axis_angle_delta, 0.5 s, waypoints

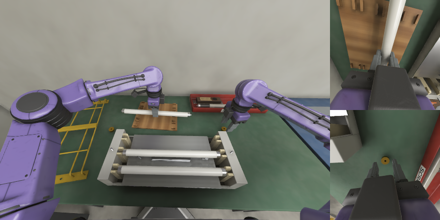R 460 -305 42, 0 0 -100, 99 12 0, 42. L 536 48 53, 0 1 -100, -100 8 0, 25. Base. Head 0 46. Camera 132 0 489, 70 0 -72, 0 -100 0

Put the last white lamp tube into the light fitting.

right position: 0.0 0.0 0.0
left position: -10.0 -4.5 5.9; rotation: -0.03 0.11 0.99 1.6; gripper: 0.0
base: 0.0 0.0 0.0
head: -0.1 0.0
